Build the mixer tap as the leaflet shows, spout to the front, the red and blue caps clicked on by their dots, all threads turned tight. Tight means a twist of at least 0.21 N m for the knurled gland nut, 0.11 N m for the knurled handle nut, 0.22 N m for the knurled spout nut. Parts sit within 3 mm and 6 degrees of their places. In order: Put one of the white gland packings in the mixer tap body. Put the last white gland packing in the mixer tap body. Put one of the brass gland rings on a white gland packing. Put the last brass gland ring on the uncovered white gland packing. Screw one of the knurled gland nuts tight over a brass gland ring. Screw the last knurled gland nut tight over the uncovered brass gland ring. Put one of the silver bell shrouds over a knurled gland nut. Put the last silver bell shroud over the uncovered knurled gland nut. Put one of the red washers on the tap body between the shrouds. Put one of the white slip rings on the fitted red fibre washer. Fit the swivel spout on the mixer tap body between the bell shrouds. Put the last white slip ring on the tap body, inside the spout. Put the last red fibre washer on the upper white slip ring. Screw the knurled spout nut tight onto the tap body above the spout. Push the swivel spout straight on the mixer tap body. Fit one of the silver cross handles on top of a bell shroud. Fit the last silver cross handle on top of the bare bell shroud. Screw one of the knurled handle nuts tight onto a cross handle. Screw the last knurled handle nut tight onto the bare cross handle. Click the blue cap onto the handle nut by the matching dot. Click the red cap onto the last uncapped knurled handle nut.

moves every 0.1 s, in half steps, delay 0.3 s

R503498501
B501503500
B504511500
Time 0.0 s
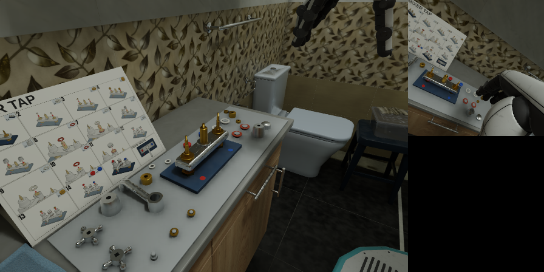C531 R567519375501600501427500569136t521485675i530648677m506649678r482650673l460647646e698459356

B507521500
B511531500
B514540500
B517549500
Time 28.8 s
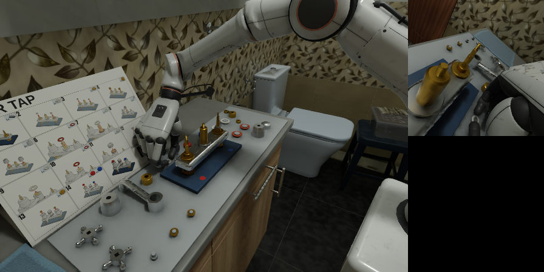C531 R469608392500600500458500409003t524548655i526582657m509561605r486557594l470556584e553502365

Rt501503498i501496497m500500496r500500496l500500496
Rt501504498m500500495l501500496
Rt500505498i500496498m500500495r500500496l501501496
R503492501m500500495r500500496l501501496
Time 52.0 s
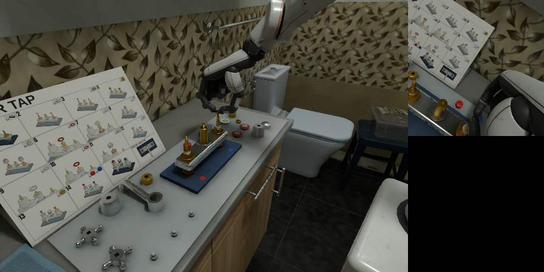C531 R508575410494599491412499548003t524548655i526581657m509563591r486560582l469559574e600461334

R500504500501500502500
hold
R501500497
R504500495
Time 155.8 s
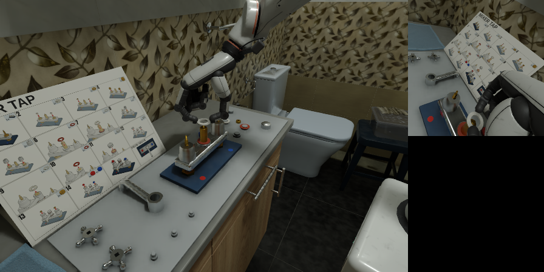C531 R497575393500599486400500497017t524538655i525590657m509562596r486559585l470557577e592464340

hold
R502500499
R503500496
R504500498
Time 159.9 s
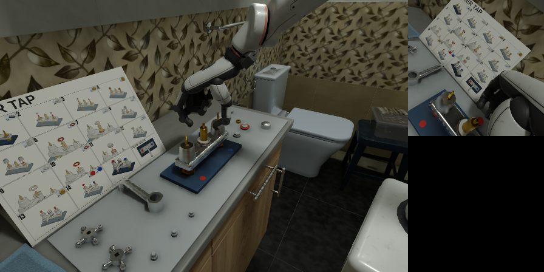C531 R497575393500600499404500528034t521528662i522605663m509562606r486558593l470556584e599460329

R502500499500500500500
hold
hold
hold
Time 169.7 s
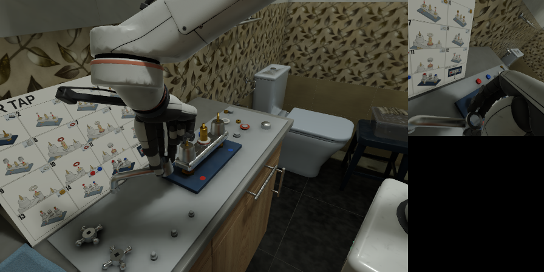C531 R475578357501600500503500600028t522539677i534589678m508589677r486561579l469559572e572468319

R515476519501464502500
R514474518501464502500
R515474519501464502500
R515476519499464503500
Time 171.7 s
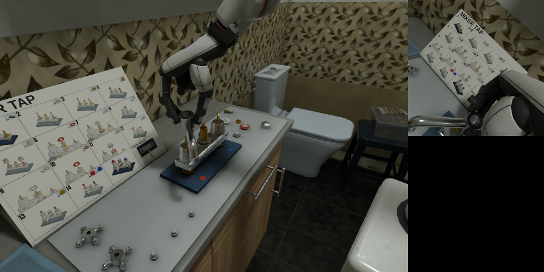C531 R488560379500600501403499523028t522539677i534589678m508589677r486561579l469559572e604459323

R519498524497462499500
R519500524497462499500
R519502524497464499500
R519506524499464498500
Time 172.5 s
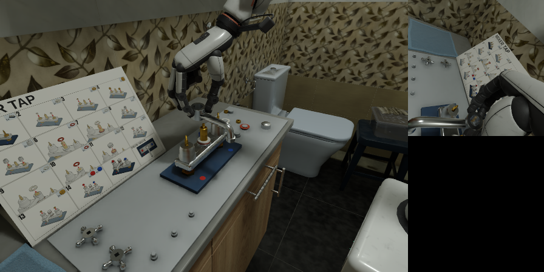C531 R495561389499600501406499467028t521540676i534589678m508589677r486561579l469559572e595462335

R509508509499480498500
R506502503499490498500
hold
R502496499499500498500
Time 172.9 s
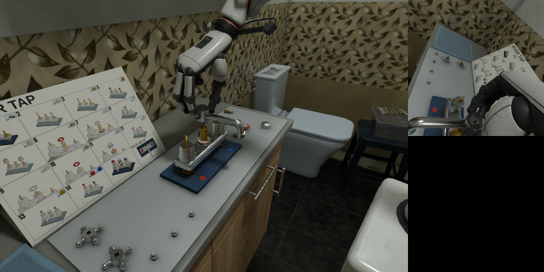C531 R497563393499600501415499447028t521540676i534589678m508589677r486561579l469559572e590465342

hold
R502498499496500497500i497484495m500488496
R502500499489498492500
R501502502485498488500
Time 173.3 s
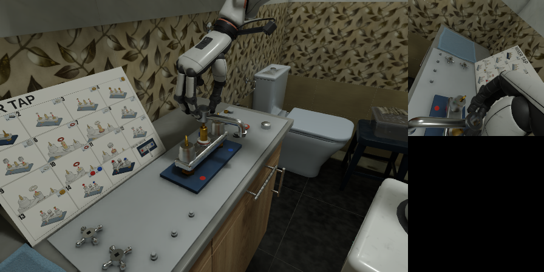C531 R497564393499600501416500446028t521540676i534589678m508590677r486561579l469559572e589465343

R498502505482496487500
R500504504483496489500
R501512502489498492500
R502518499
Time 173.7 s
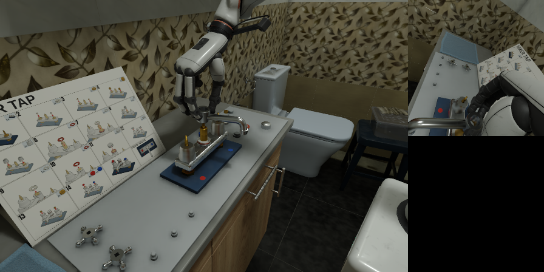C531 R497564393506599491417500444028t521540676i534589678m508590677r486561579l469559572e584469349

R504520498
R502518499
R500510500
R500502500
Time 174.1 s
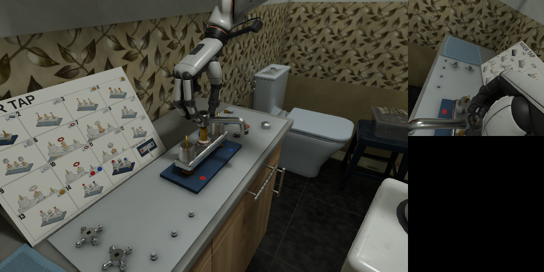C531 R497568393510599486418500443028t520540676i534588678m508590678r486561579l469559572e581472352

R502498499
R503500496t503530490i497484494m500487495
R504500498
hold
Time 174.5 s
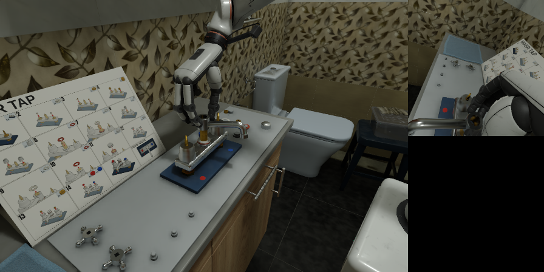C531 R497570393510599486417500444028t520540676i534588678m508590678r486561579l469559572e581472353

R504500500
R504502503
R503510501
R502518499
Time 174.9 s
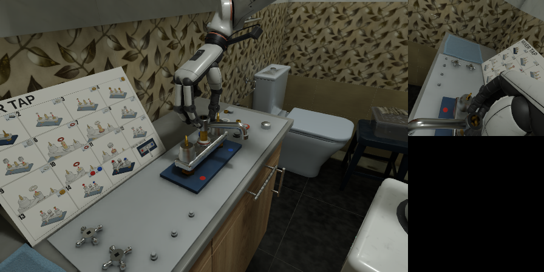C531 R497571393510599487417500444028t520539676i534588678m508590677r486561579l469559572e581472353

R501522497
R502522499
R502522499
R502520499
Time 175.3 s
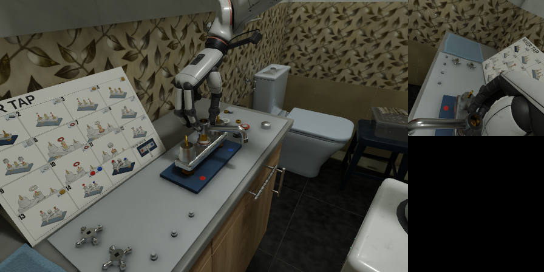C531 R497575393510599486417500444028t520539676i534588678m508590677r486561579l469559572e580473354

R502512499
R503508501
hold
R502498499
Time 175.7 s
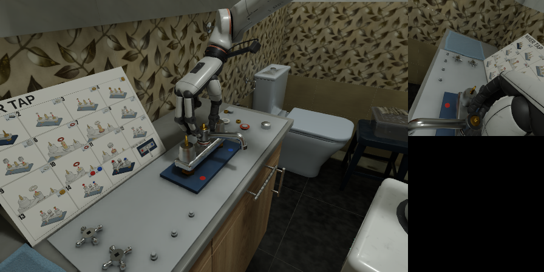C531 R497580393510599486417500443028t520539676i534588678m508590677r486561579l469559572e579474355

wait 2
Rt503522494i498489496m500491497
Rt501506499i499497499m500497499
Rt500499500i500501500m500501500
Rt499499500i500501500
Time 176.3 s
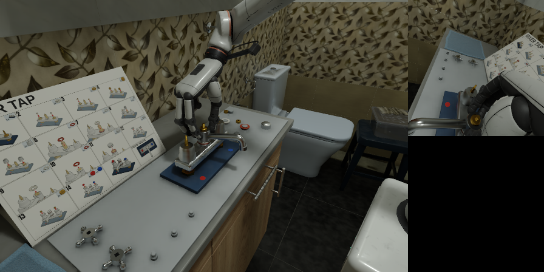C531 R497580393510599487417500444028t520539676i534588678m508590677r486561579l469559572e579474355

Rt499499500i500502500m500502500
R502498499t500499500i500502500m500502500
R502492499t500495499i500508500m500507500r500499502l500499502
R502484499501502502500t500489499i500513500m500512500r500498506l501498505
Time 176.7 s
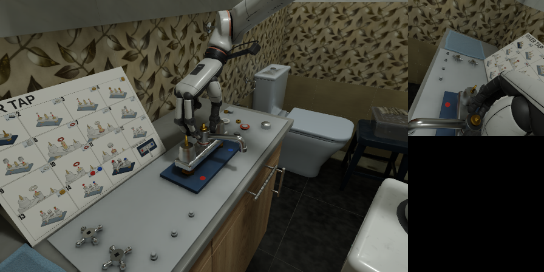C531 R497580393510599486417501444033t521536677i534591678m508591677r486561579l469559572e579474355

R504480498506512503500t500491500i500512500m500511500r500498505l500498504
R505482497509522504500t501496500m501507500r500498509l501498507
R504480495512526505500r500500506l501499505
R504480498513526507500r500500505l501500504
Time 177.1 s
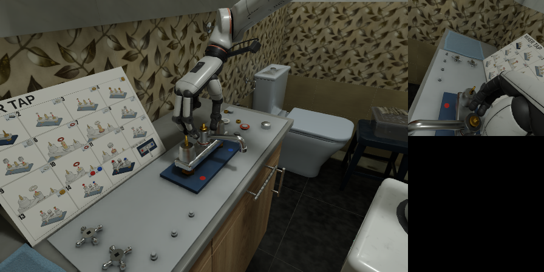C531 R497578393508599488415501447054t521527676i534603678m508603677r486559584l469557576e581472353

R504480495513524507500r500500503l501500502
R504482495512524505500l500500503
R503482496509520504500r500499502
R503482496507514505500r500499502l500499502
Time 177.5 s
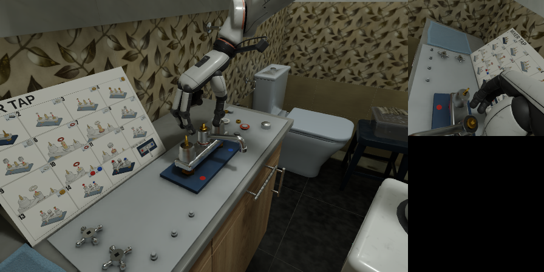C531 R498574393503600495407501464057t521527676i534605678m509605677r486558591l470556582e588466344

R504488498
R502494499503502501500
hold
hold
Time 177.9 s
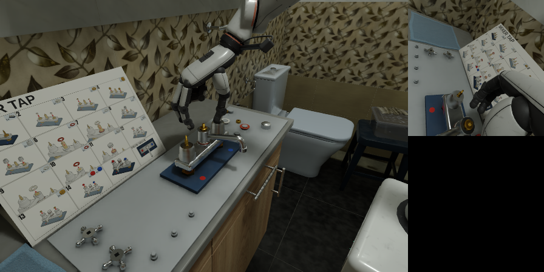C531 R498571393500600500403500475057t521527676i534605678m509605677r486557594l469555585e593463338

hold
Rt500496502i499506502m499494498
Rt500483503i496521503m498473482
Rt500471501i493529501m498463458
Rt500466498i490533496m500467438
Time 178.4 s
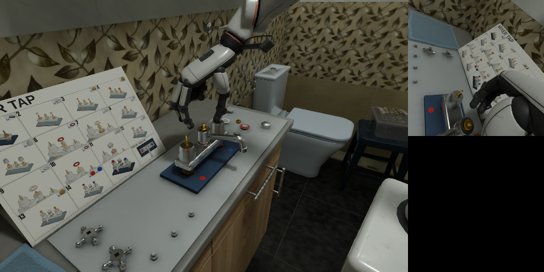C531 R497571393500600501403500475057t521527676i534605678m509605677r486557594l469555585e593463338

Rt500474496i492522495m501484456
Rt500486497m501495479
Rm501499492
Rm501501493
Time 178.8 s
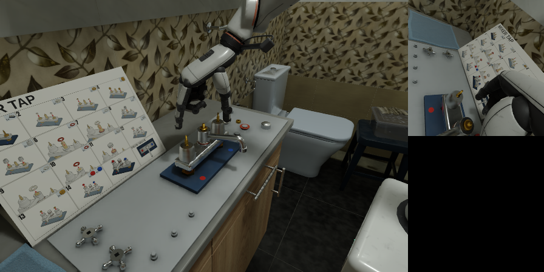C531 R497571393500600501403500475093t521489677i523645677m508562615r486557594l469555585e593463338

hold
R503500501498502501500t500507501i499491502
R510504515496512502500t500513502i499485502
R518508531496522500500t500516501i500483501
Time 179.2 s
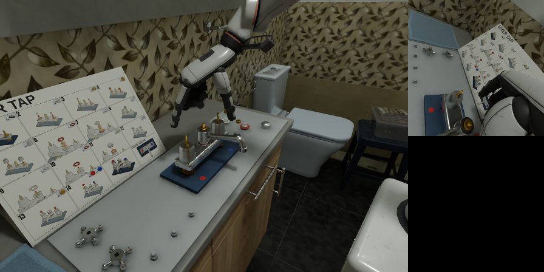C531 R497571393500600501403500475100t521484675i522648676m509562606r486557594l469555585e593463338

R521518550496526500500t500513500i500487500
R522528565494528501500t500510500i500488500
R524534578494528501500t500511500i500487500
R526538586496528500500t500513500i500487499
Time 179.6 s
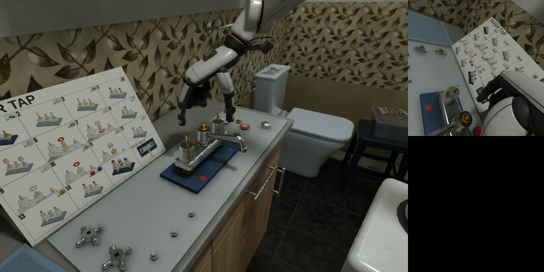C531 R500572398500600498401499486076t522500677i521630678m509562605r486557594l469555585e594463338

R526540590496528502500t500511500i500488492
R527542592496530502500t500509498i500489486
R529542591496530502500t500509493i500495491
R530544588496528502500t500510484i501496491
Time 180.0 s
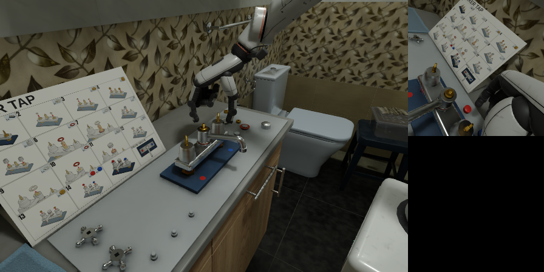C531 R505582417498600492401499511050t522516677i521611675m509562605r486557594l469555585e591467350

R529544586496528502500t501508492i500499501
R528544585497526499500t501508503i502490493m500500497r500501497l501501498
R526542577500518500500t500498503i500499497m500499500r499500500l501500500
R524540569t500500491r500500501
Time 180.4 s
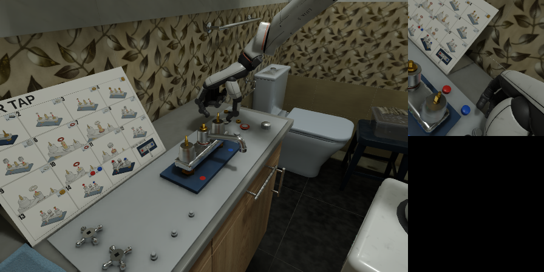C531 R511592437495599487405499532033t522528664i522604663m509562605r486557594l469555585e589474362

R521536554t499504494i500499501m499500500r500500499l500500499
R516528539t499498497i500502500m500500501r500500501l500500501
R510518524t499500499i500500499l500500501
R506510512t501505497i501496498m500500498r500500498l500501498
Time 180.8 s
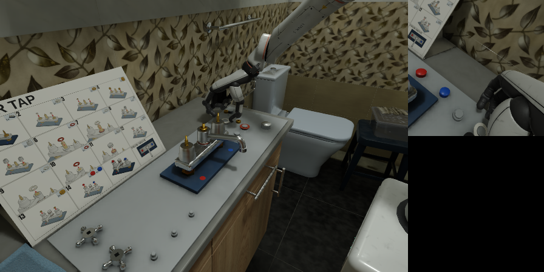C531 R516601452494599486408500539029t523531662i523601660m509561605r486557593l470555584e588482373

Rt501500496i500501500m500501500r500501500l501500500
R502500499m500500501r500500501
Rm500500502r500500502
hold
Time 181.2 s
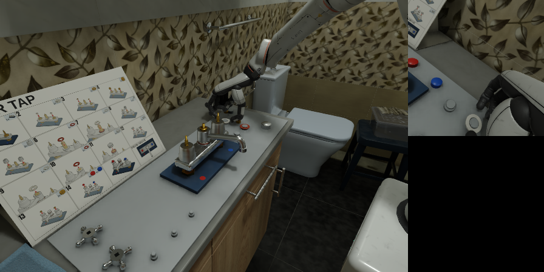C531 R517605456494599487408500540025t523534660i523599659m509562604r486557592l470556583e588485376

Ri500501500
hold
R499498498
hold
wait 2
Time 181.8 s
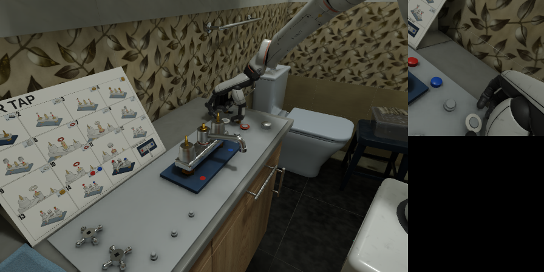C531 R517605456494599487408499540031t523530659i523603660m509562606r486557594l470555585e588485376

R504502498t501505496i501495496
R505508497
R505510497i501496498
R504508498i501495500
hold
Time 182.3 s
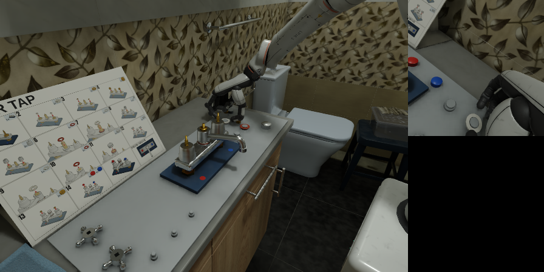C531 R518606456494599487408500539025t524534655i524599656m509562606r486557594l470555585e588485376

Rt500502500i500495500
Rt500505500i500495500
Ri500495500
R499498498t501504500i501495500
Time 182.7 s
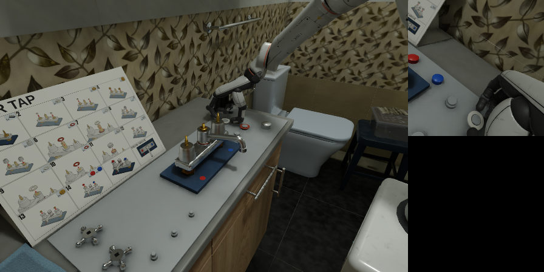C531 R518607456494599487408499539021t524535655i524594657m509562606r486557594l470555585e588486377

Rt501500500i500498500
Rt500500499i500498499m500500499r500500499l500500499
Rt500502499i501496498m500500495r500500496l500500496
Rt500503499l501500496
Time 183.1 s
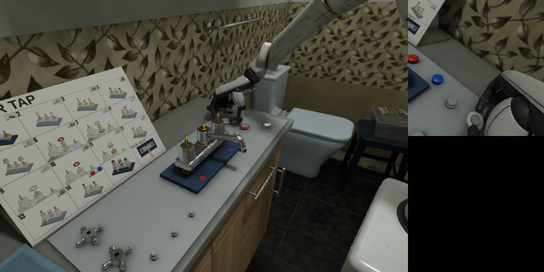C531 R518607456494599488408499539016t524539655i525591657m509562605r486557594l470555585e588486376

Rt500505499i501495498m500500495r500500496l501501496
Rm500500496r500500496l501501496
R501492497m500500496r500500496
R501486497m500500496r500501496l500501497
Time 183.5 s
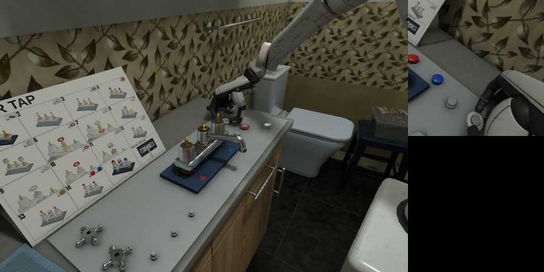C531 R518607456494599487408499539016t524538655i525590657m509562601r486557590l470555581e588486376

R501478497m500500496r500501496l500501497
R503472496500502500500
R502462490500510500500t500503499i500496499m500501498r499502498l500501498
R501452479500518500500i500497499m500501500r499502500l500500501
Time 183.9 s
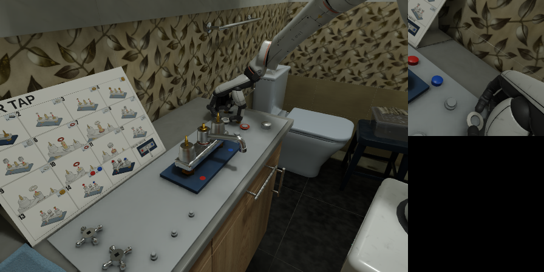C531 R518604456494599487408499540016t524539655i525590657m509562595r486558585l470557576e588484375

R494438463500522500500m500500502r499501501
R490432449500524500500t501503499r500500502l501499502
R483430432499524498500t501504499i501496499l501500501
R479434421499524498500
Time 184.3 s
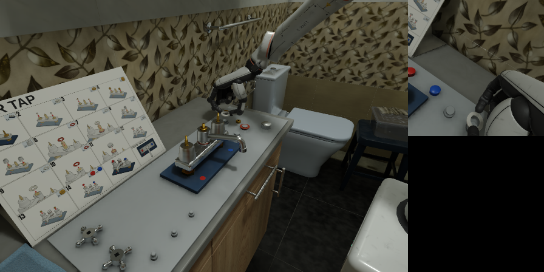C531 R517594452492599488414499550017t524538655i525590657m509563594r486559584l469557576e590477367

R473440413499524498500m500501499r500500499l500501499
R471448409499522498500t500505498i500495498m500501498r500501498
R473458413499520498500m500501497r500501497l500501498
R478468422499518498500
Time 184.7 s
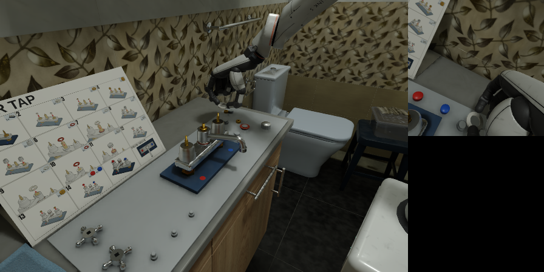C531 R513580436490599490425499566016t524539655i525590657m509562595r486559585l469558577e594466347

R478474426497516499500i501495498
R479478430497516499500
R480484431499516498500
R481488433499514498500
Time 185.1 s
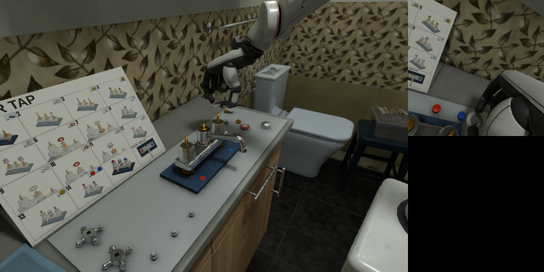C531 R507573418489599492436499577017t524538655i524590657m509563592r486560582l469559575e599461332

R481494438497516499500
R481498442498518501500
R480504447498518501500
R481512454497522499500
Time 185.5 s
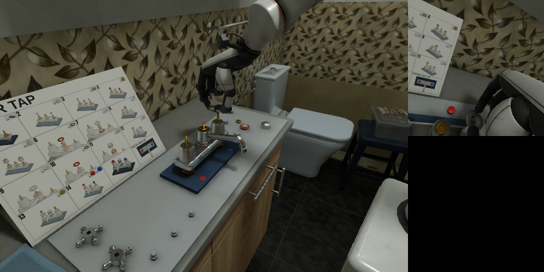C531 R503570405488599493444499583017t524538655i525590657m509563592r486560582l469559575e603459326

R484514470499520498500
R489512483500516500500
hold
R501502497
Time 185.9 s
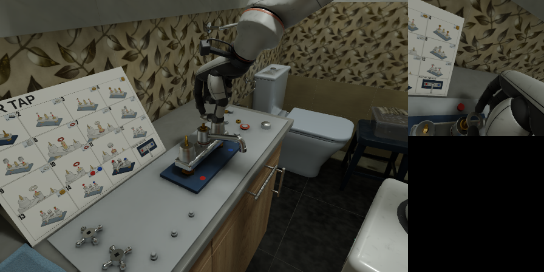C531 R499572395487599494458500591017t524539655i525590657m509563592r486560582l469559575e604459323

Rt500504499
Rt500503499i500497498m500499501r500500501l501499501
Rm500499503r500499502l501499502
R501498502500502500500r500499502
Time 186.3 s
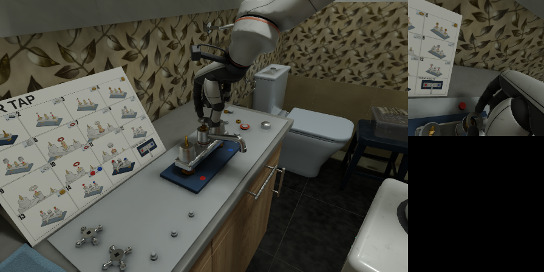C531 R498573393487599495462499593017t524538655i525590657m509563592r486560582l469559575e602459323

Rm500500503r500499502l501500502
R498502501
R497506504
R497512504
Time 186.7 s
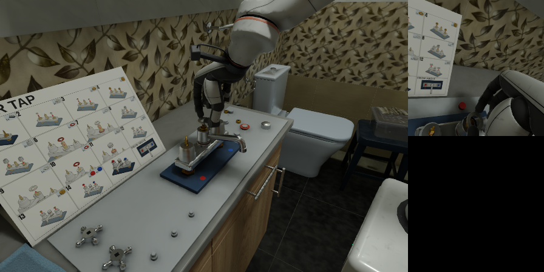C531 R498573394487599495463500593017t524538655i525590657m509562595r486559585l470557577e602459323

R501516502
R502518499
R502514499
R501508502
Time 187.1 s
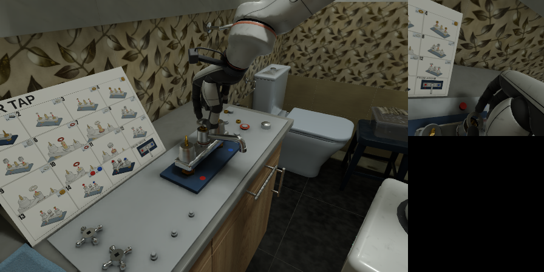C531 R497576394487599495463500593017t524538655i525590657m509562596r486558585l470558577e600460325

R501502502
R502500499
R503500496
R504502498
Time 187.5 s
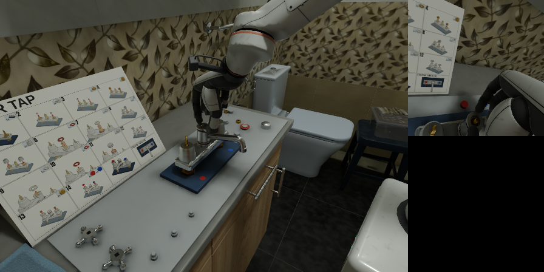C531 R497578394487599495463500593017t524538655i525590657m509562596r486558585l470558577e599460325

hold
R504500503
R504500503
R503504501
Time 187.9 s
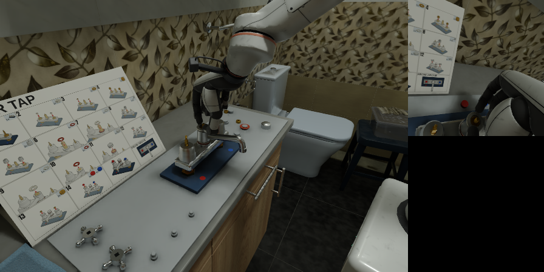C531 R497579394487599495463500593017t524538655i525590657m509562596r486558585l470558577e599460325

R500504500
R500502500
R502500499
hold
